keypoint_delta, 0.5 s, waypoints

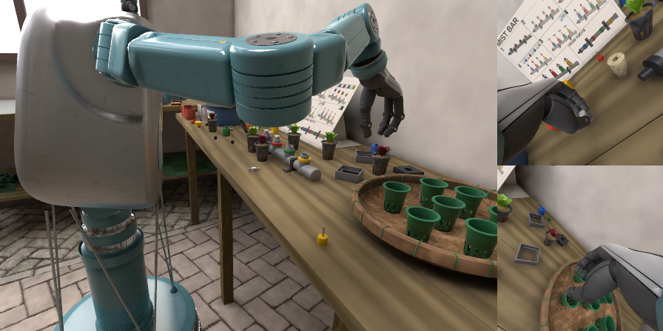R 280 145 628, 0 100 0, 93 0 36, 30, tips 15 24 125, 24 69 125, 6 69 125. L 3 287 1231, 0 100 0, -92 0 -39, 8, tips 16 -36 123, 24 -59 125, 7 -59 124. Base. Camera 1078, 0 34 94, 100 -1 0

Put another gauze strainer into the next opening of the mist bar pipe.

R500500500504500502496500498t500500501i500500500m500499500 L512448466507500505493500496t501493498i499504499m500503499 B500500500
